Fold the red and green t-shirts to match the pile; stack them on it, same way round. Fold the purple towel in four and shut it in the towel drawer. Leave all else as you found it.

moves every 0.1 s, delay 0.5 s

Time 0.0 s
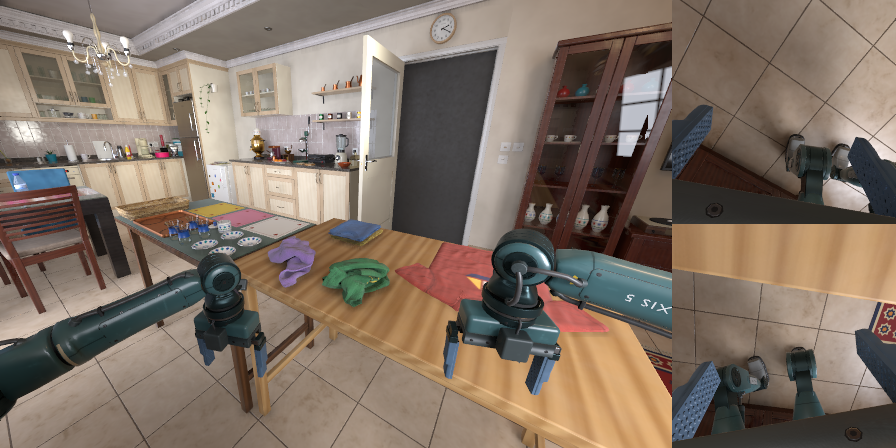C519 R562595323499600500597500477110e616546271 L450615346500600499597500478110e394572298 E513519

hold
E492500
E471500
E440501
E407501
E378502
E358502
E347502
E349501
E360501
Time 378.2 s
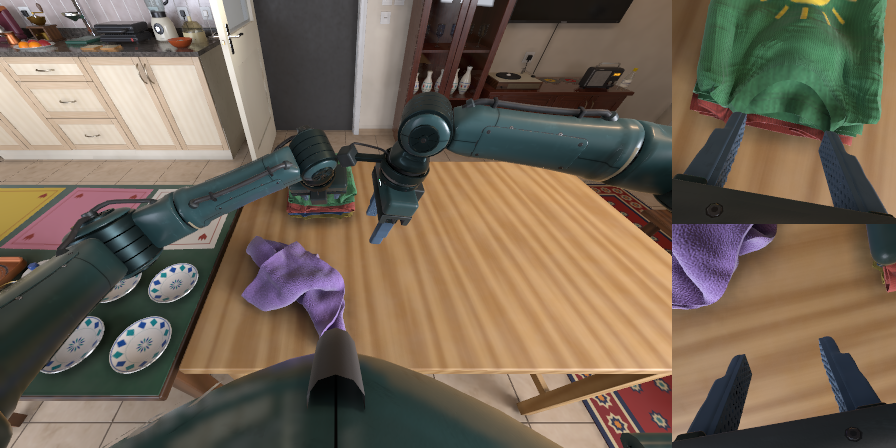C545 R520589333482597514500486599056e600537299 L493598364499582557600498504060e425569304 E500545

L500520504
L500517505
L500516506
L500512505
L500506502
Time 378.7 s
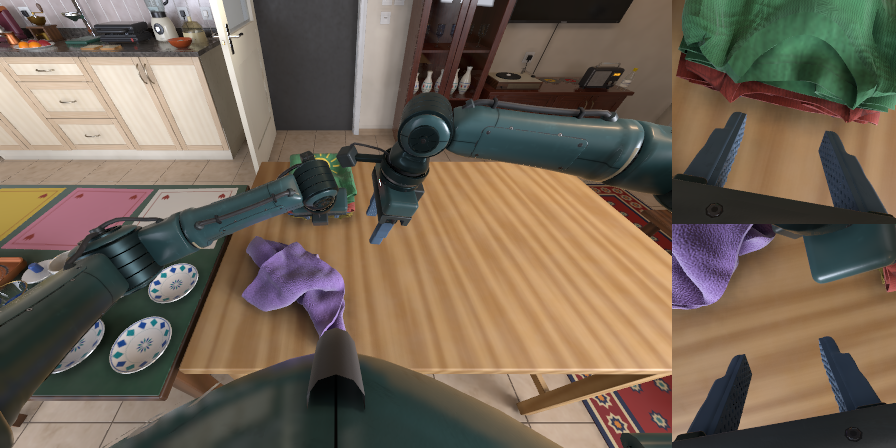C545 R520590333482597514500486599056e600537299 L493611362499584555600498504060e425575301 E500545

hold
hold
hold
L500500501
L500501504499500500500
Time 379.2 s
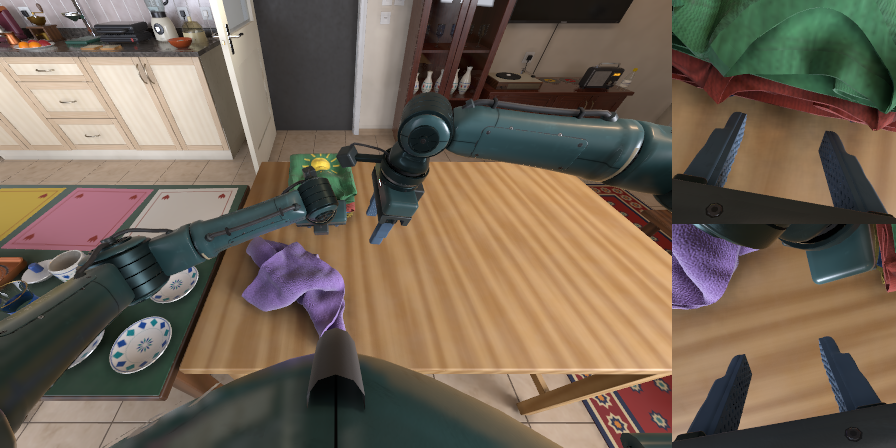C545 R520590333482597514499486599056e600537299 L493619364499584555600498504060e426578300 E500545

L500502505
L500502505
L500501505
L501500506
L501500507
L500500506
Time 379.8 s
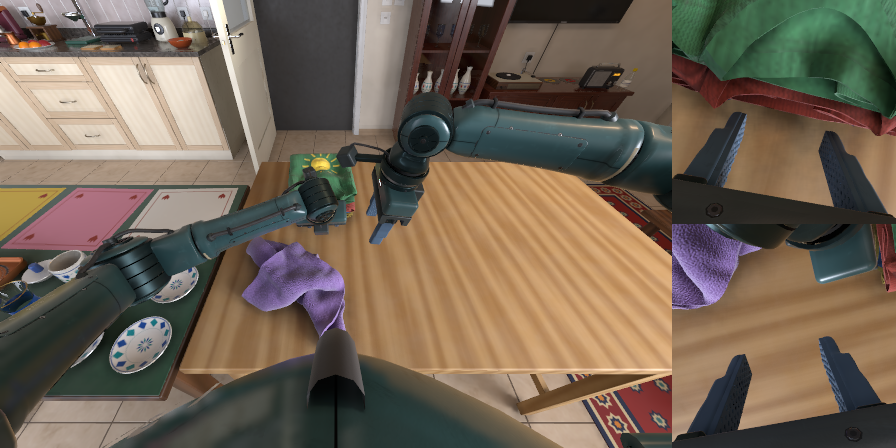C545 R520590333482597514499486599056e600537299 L493620365499584554600498504060e427578300 E500545

L500500506
L500500507
L500500507
L500500506e502495503
L500500506
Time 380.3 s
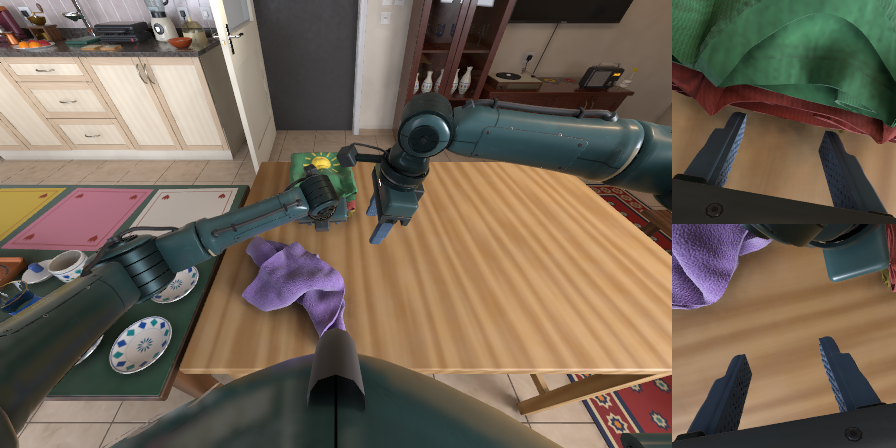C545 R520590333482597514500486599056e600537299 L493620368499584554600498504060e428577301 E500545

L500500506
L500500506
L500500506
L500500505
hold
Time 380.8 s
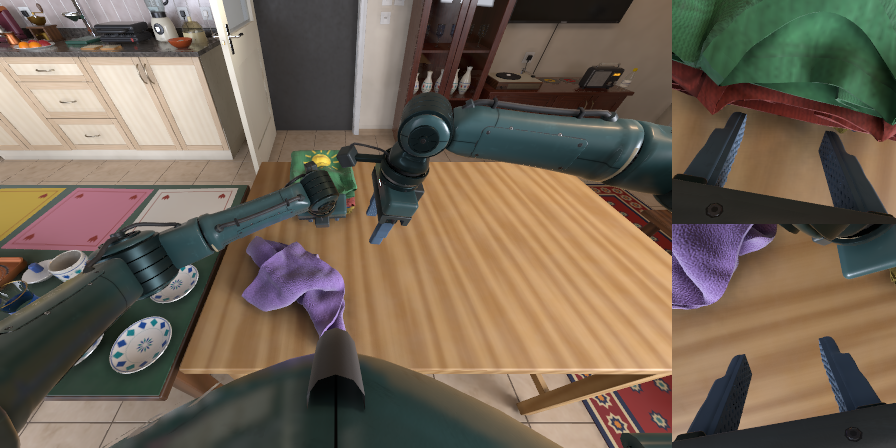C545 R520590333482597514500486599056e600537299 L493620372499584554600498504060e430576302 E500545

hold
hold
hold
L501501502
L502501503
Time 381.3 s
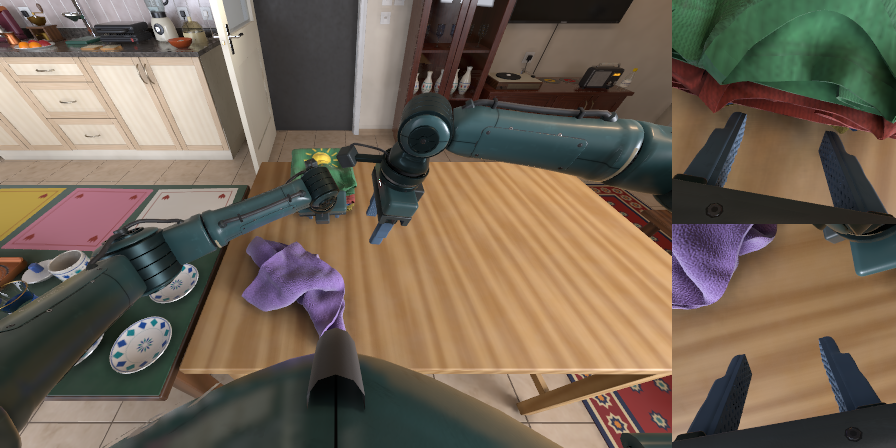C545 R520590333482597514499486599056e600537299 L493620374499584554600498504060e431575303 E500545

L502501504
L502501504
L502502504
L502502504
L501502503
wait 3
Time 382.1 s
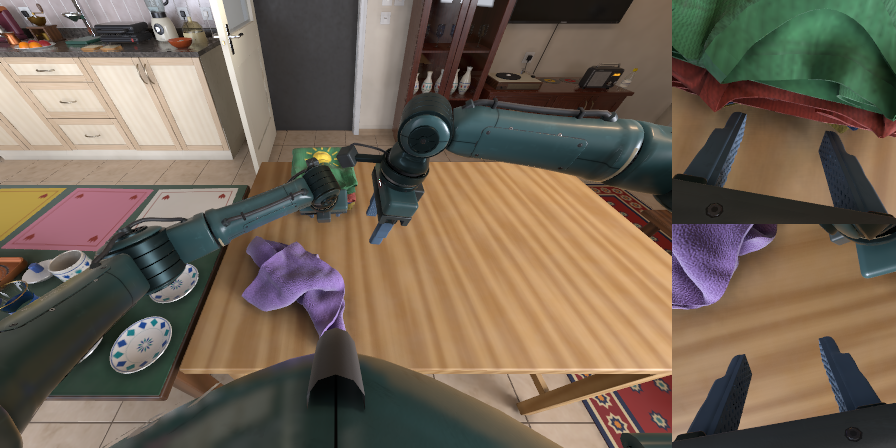C545 R520590333482597514500486599056e600538299 L494620375499584554600498504061e433575303 E500545

hold
L499499492500501499494
L498494483
L495483480498502500500
L494472483495502501500
L493468486494502501500
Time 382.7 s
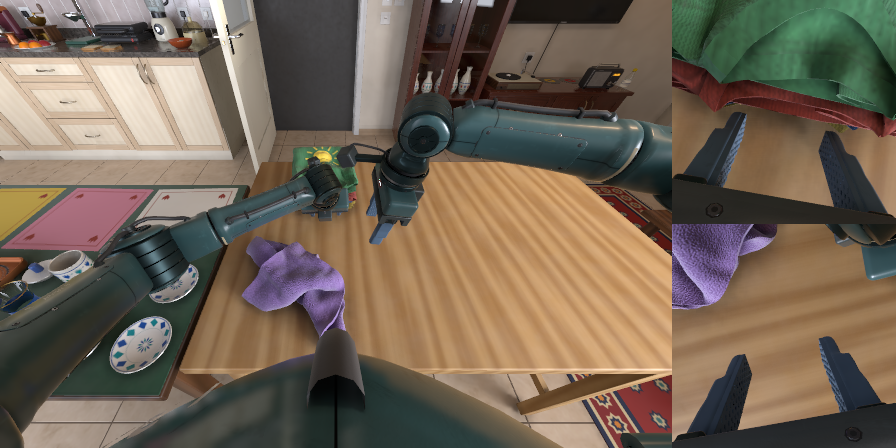C545 R520590333482597514499486599056e600538299 L494620376499584554600499504061e433575304 E500545

L492469485494503501500
L488477485494507503500e486485503
L486483486494510505500
L485487487494512506500
L485488486495513505500
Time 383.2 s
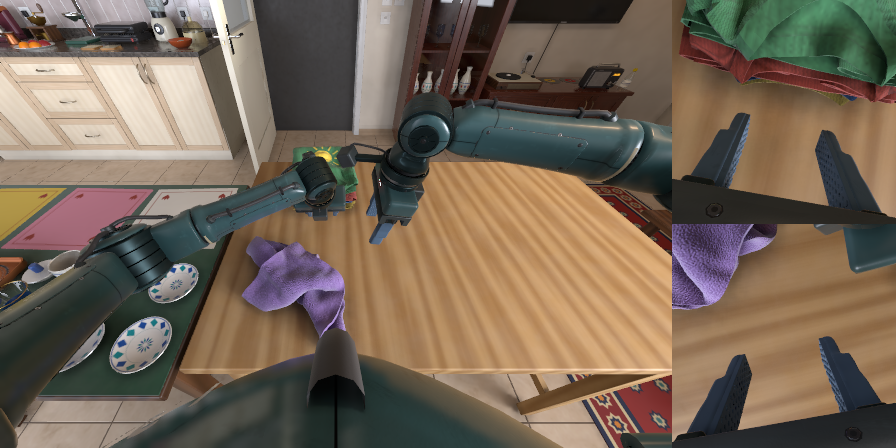C545 R520590333482597514499486599056e600538299 L492610368500587550600499502055e427572303 E500545

L485488486495513505500
L484488486495513505500
L484487486495513505500
L484487486495513505500
L485487486494512505500
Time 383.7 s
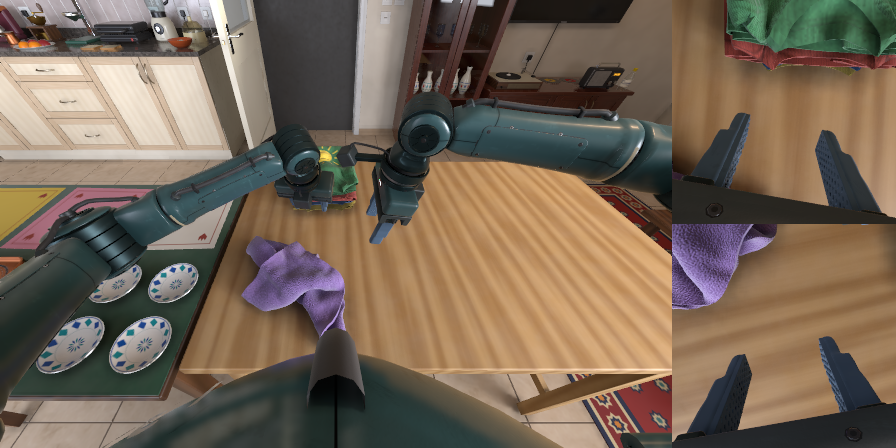C545 R520589333482597514500486599056e600537299 L485600360502591541598506483055e419566303 E500545

L485488487494512505500
L484488486495513505500
L484488486495513505500
L486492486496514504500
L487497485496514503500
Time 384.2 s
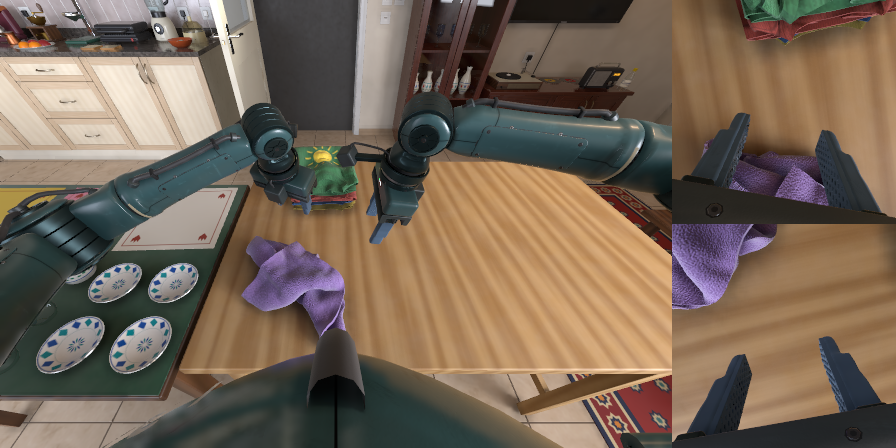C545 R520589333482597514500486599056e600537299 L477593353502595532591512460055e411561302 E500545

L488500484496515503500
L488500485496515503500
L488499485496515503500
L488499485496515503500
L487499485496515502500e488495492
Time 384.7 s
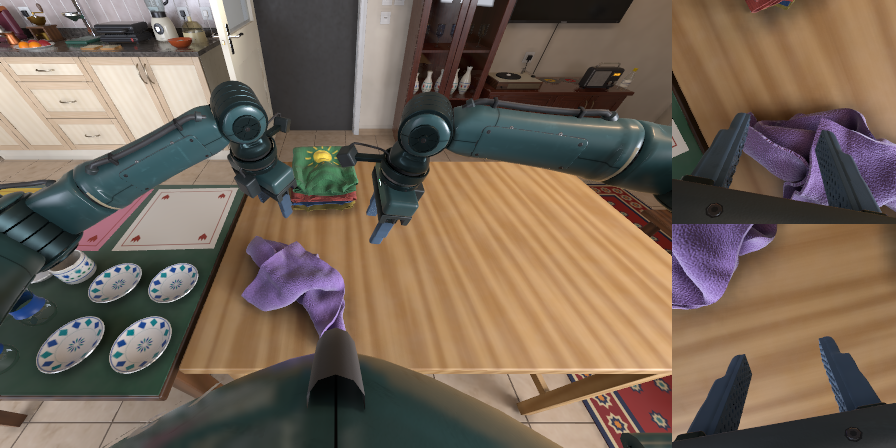C545 R520589333482597514499486599056e600537299 L469589345502597524577514438055e404558299 E500545

L488499485496515502500e485490491
L487499485496515502500e485485491
L488499484496515503500
L487500484496515503500
L487500485496514503500
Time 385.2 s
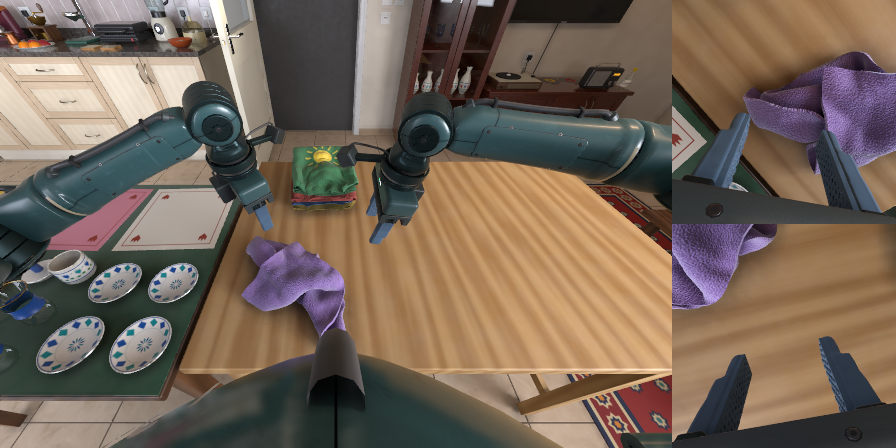C545 R520589333482597514499486599056e600537299 L462588337502599516556512418055e398556295 E500545

L487499485496514502500
L488499486496514502500
L493499491497509502500
hold
L500500500
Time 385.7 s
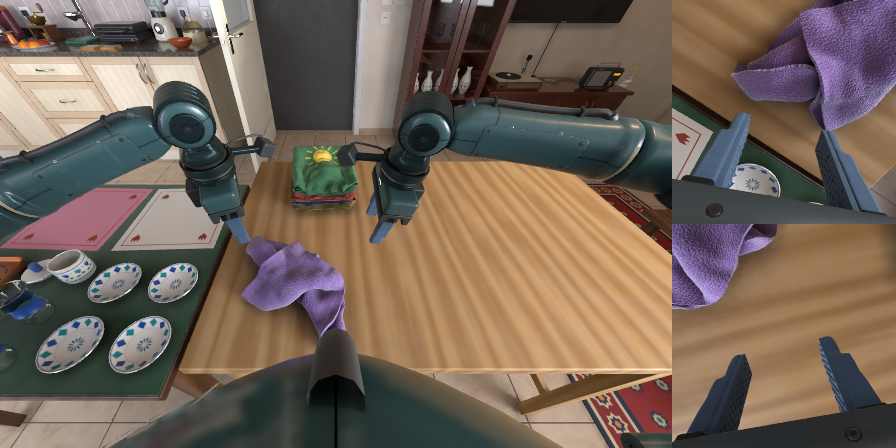C545 R520589333482597514500486599056e600537299 L456588329501600508531508405055e391552290 E500545

hold
B499500500
B491502500
B477505500
B461508501
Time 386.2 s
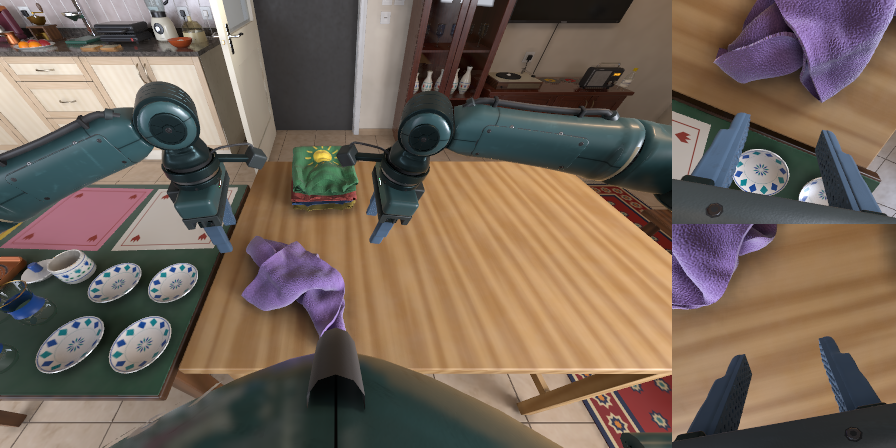C545 R520589333482597514500486599056e600537299 L452587325500600504518504402055e389551288 E500545

B450510501
B447511501
B451510501
B462508501
B476505500
hold
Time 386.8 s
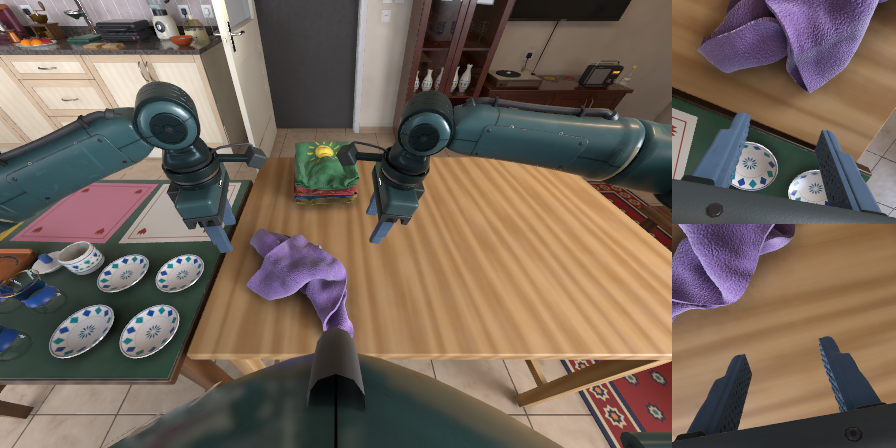C545 R520589333482597513499486599056e599537296 L452587325500600504518504402055e388551285 E500545

hold
hold
hold
hold
hold
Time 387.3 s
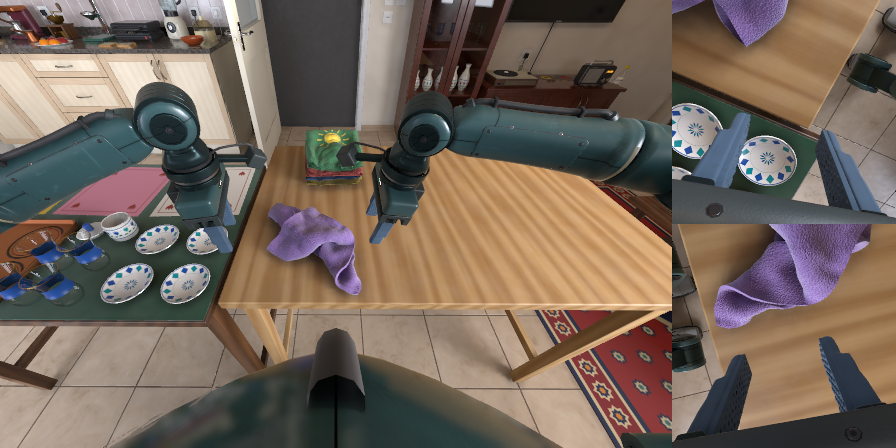C544 R520589333482597514499486599056e600537300 L452587325500600505518505402055e389551288 E500545

hold
R500500506503495500484
R499501513507490500500
R499501517508488499500
R499501517509488499500
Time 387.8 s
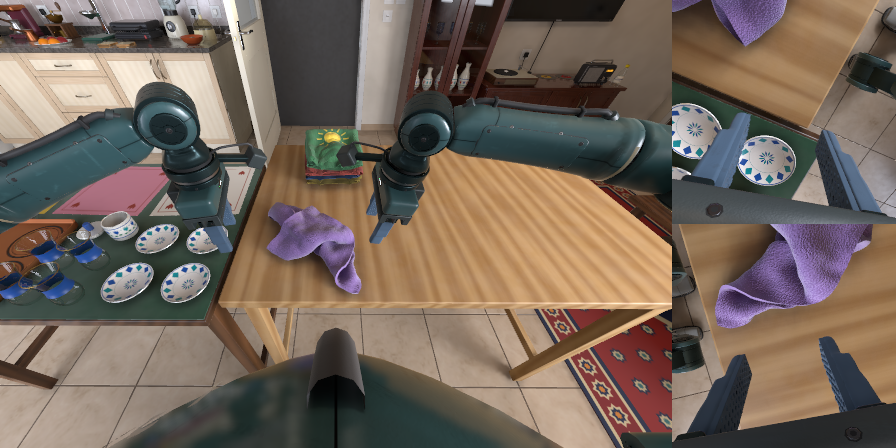C545 R520589333482597514500486599056e600537299 L452587325500600504518504402055e389551288 E500545

R499501516509488500500
R499501515508487500500
R499501515508487499500
R498501516509488499500
R499501516509488500500
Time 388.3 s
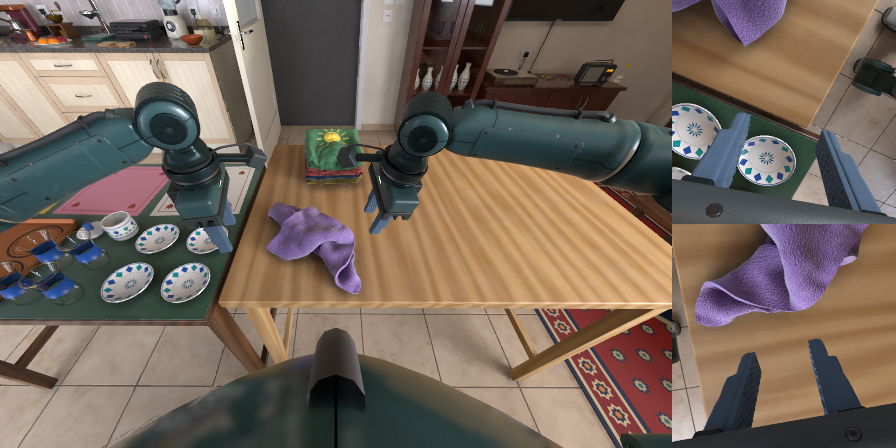C545 R519589339480596521484476596040e600538299 L452587325500600504518504402055e389551288 E500545

R499501516508488500500
R499500516508488500500
R498500515508488499500
R499501515509488499500
R498502515509488500500
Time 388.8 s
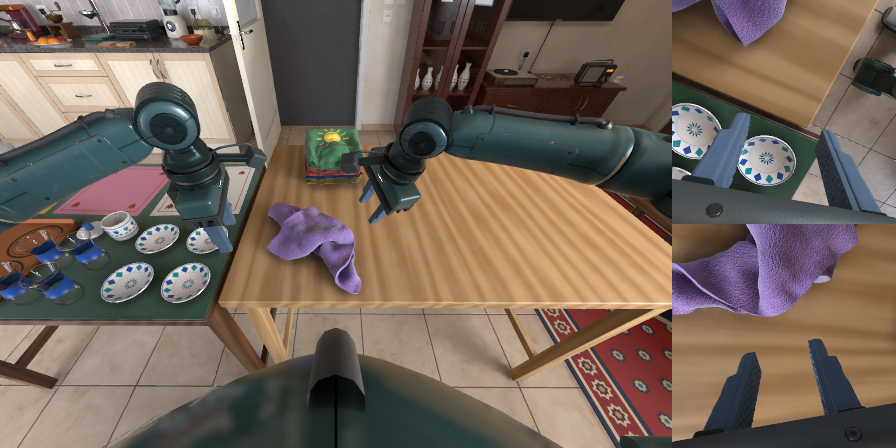C545 R519590347475592530463462585040e600540299 L452587325500600504518504402055e389551288 E500545

R497503513507488504500
R496505511506488507500e507508495
R496507510505488509500
R495506509505487509500
R495506509505487509500
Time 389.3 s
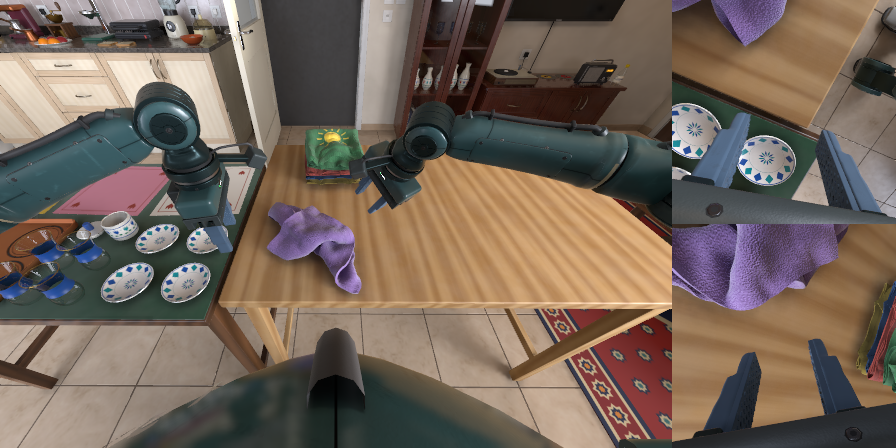C545 R518591356469587538445451568040e601542299 L452587325500600504518504402055e389551288 E500545

R495506509505487509500
R495507509505488509500
R496506509505488509500
R496506509506487508500
R496506509506487508500
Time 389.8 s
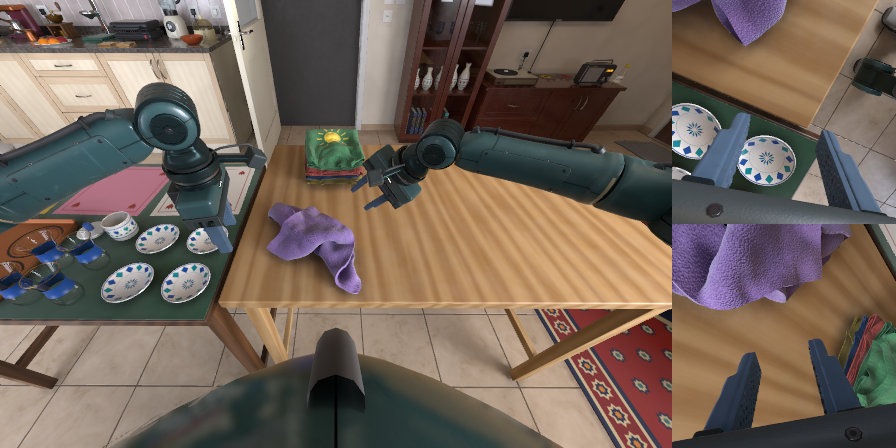C545 R516594361448577536440437549040e604548296 L452587325500600504518504402055e389551288 E500545

R495506509506487509500
R496506508505487509500
R496507508505487508500
R494507508505488508500
R485512505504488509500
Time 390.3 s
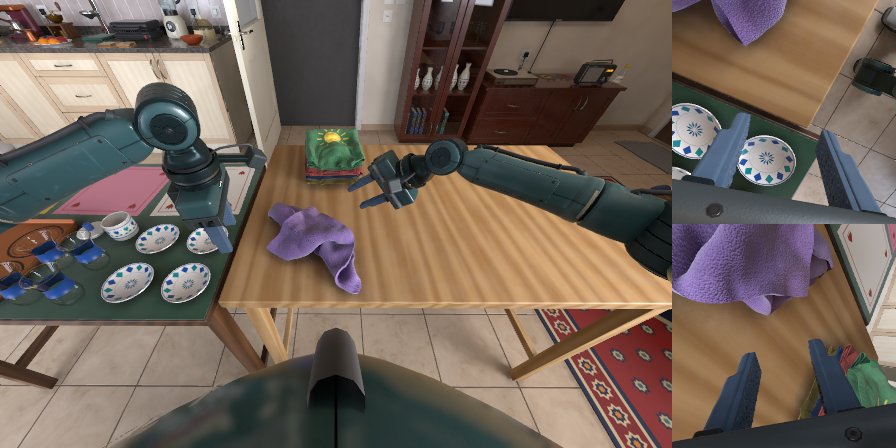C545 R513598366429565528442424529040e603558295 L452587325500600504518504402055e389551288 E500545

R477516502503489509500
R476516501502490508500
R480513501501492506500
R483509502502493505500e471512505
R487508501501495504500e470518500
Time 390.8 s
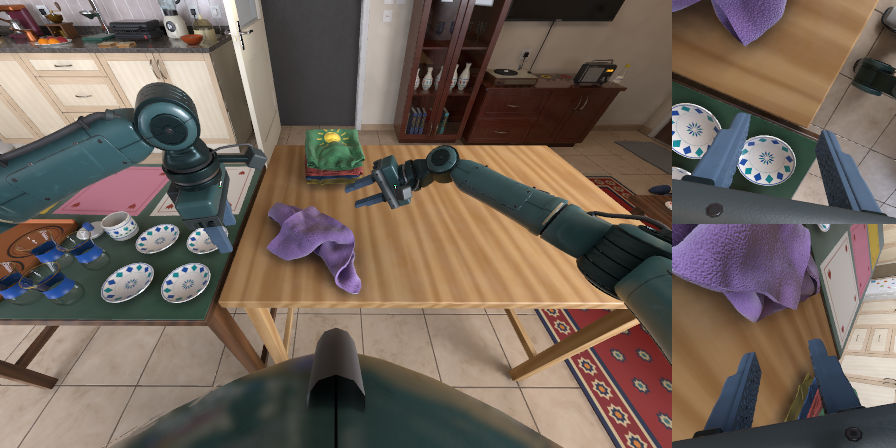C545 R510602369415550515451413510040e594570296 L452587325500600504518504402055e389551288 E500545

R493506500e481514498
Re494506498
hold
hold
hold
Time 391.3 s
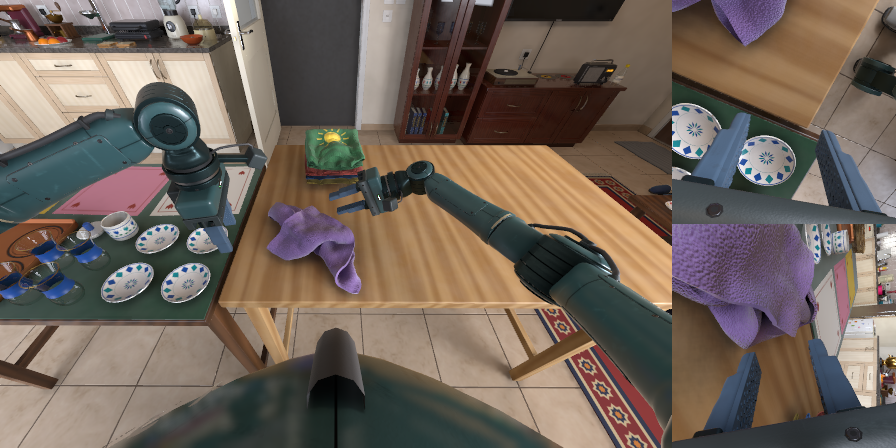C545 R500608370408540504460408501040e581576299 L452587325500600504518504402055e389551288 E500545

hold
R500499501
hold
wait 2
R494500500
R488501500
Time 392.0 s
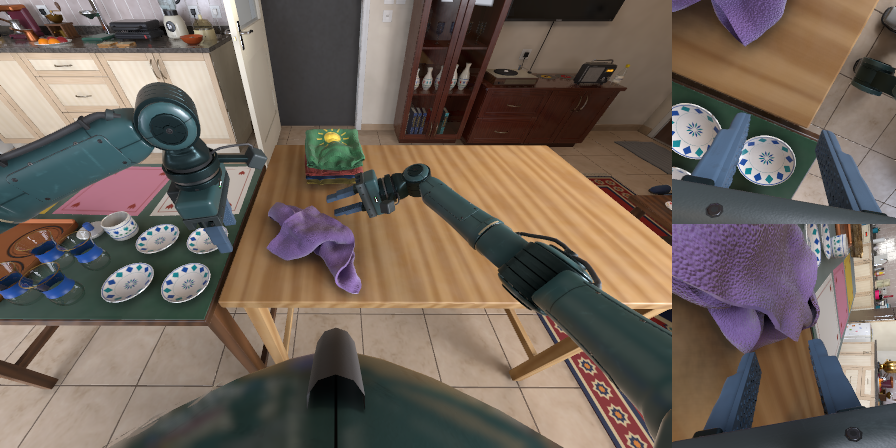C545 R499609370408539503461408501040e576580299 L452587325500600504518504402055e389551288 E500545

R485501499
R486501499
R485501499
R485502500
R485501500
R486501500
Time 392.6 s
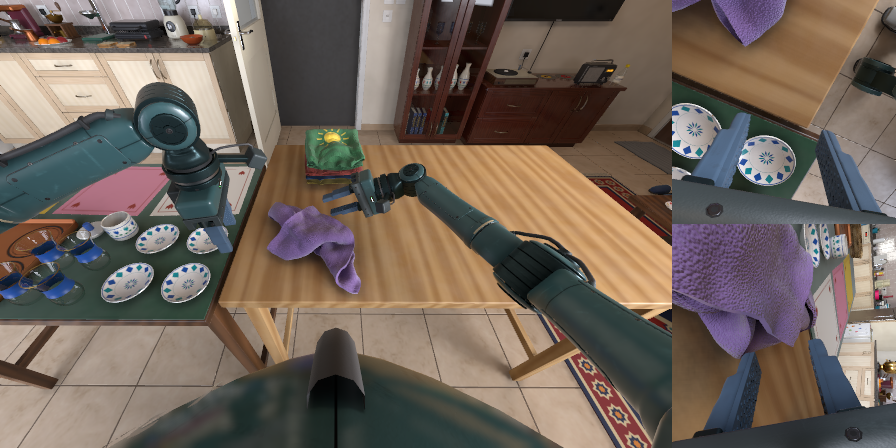C545 R495609370408539503461408501040e573580299 L452587325500600504518504402055e389551288 E500545

R487501500
R486501500
R487501500
R487501500
R492500500
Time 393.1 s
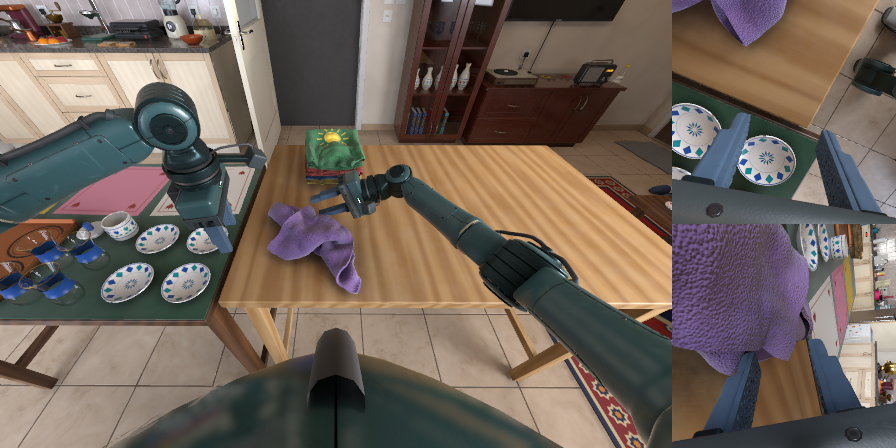C545 R488610370408539503461408501040e569580300 L452587325500600504518504402055e389551288 E500545

hold
hold
hold
hold
R500495505502499501520e487505498
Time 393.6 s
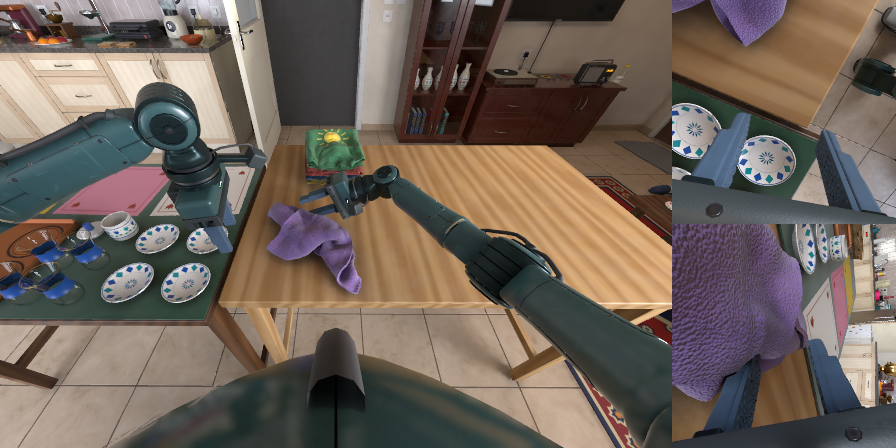C545 R481610370408539503461408501040e563580301 L452587325500600504518504402055e389551288 E500545

R503496508501500502500e475511494
R504500505e478511494
Re489506496
hold
hold
hold
